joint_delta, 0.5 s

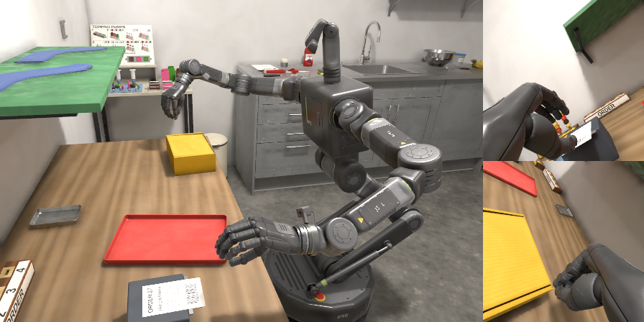R joints 92 48 -61 81 94 -67 -18, 628 -224 153, 11 11 -99, 67 73 15, 0, tips 14 40 124, 22 49 125, 4 50 125, -13 50 122, -28 53 109. L joints 55 89 -61 70 43 28 49, 571 645 134, 82 -3 -57, -57 2 -82, 34, tips 15 -23 125, 21 -71 126, 4 -71 125, -12 -71 122, -28 -73 109. Torso joints 177. Base. Camera 683 1194 595, -21 -88 -42, -97 23 2

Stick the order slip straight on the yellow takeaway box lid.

R499502500502500501501500t501503499i500501500m500500500l500500500 L497378502322464572497499t500500500i500500500m500500500r500500500l500501500 B500500500
